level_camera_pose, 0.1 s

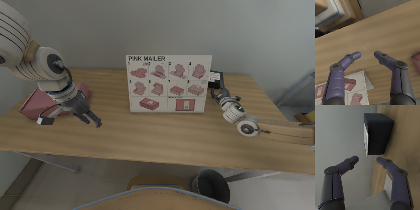R 347 421 518, 2 13 99, -5 99 -13, 39, tips 0 -28 146, 0 28 147. L -249 352 214, 0 100 0, -94 0 35, 29, tips 0 23 146, 0 -22 147. Base. Head 0 49. Camera 502, 0 76 65, 100 0 0
R587605379502513599495599487039t500500500i500500500 L438588303500600500406500535029t500500500i500500500 B500500500 E500500

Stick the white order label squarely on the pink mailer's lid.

R588606381501513599495599487040 Lt500501500i500499501
